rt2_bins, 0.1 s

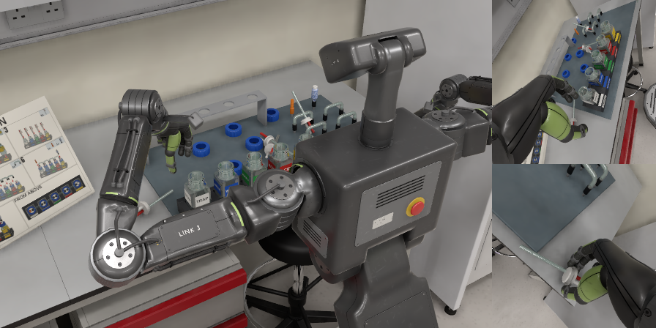R 337 -500 26, -21 -6 -98, 95 20 -22, 31, tips 15 19 125, 24 68 126, 6 61 127, -10 40 66, -21 39 60. L 308 308 280, 0 0 -100, -70 72 1, 51, tips 15 -14 124, 23 -79 126, 7 -80 126, -10 -40 66, -21 -39 59. Base. Camera -669 663 1038, 70 -38 -60, -49 -87 -2

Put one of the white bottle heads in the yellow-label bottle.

0 128 128 128 128 128 128 218 128 130 128 128 127 128 128 128 128 128 128 126 128 128 127 128 128 128 128 128 128 119 128 128 128 128 128 128 128 128 128 128 128 128 128 128 128 128 128 128
